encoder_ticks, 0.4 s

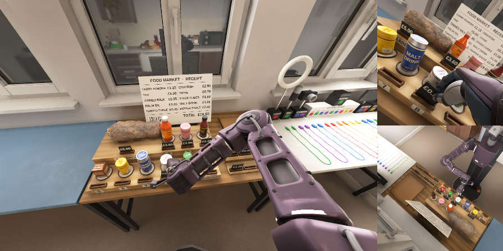R joints 90 17 -124 123 24 -78 130, 435 33 89, 13 17 -98, 99 0 13, 0, tips 13 34 105, 20 47 105, 6 47 105, -9 36 47, -18 35 43. Torso joints 683. Base. Head -8 40. Camera 135 -12 613, 75 -10 -65, -13 -99 0
3069,2246,642,3451,2316,1165,3530,0,13,34,105,20,47,105,6,47,105,-9,36,47,-18,35,43,683,0,0,2048,1962,2509

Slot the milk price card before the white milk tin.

3058,2230,633,3433,2320,1153,3518,0,15,49,99,18,40,103,5,39,101,-9,35,47,-18,35,43,684,0,0,2048,1962,2509
